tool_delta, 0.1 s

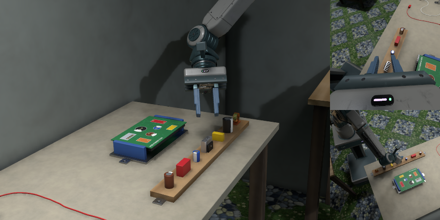R 93 366 992, -2 69 -72, -100 2 4, 35. Camera 490, -2 34 94, 100 4 0

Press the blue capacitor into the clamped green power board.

R505516538512496488500
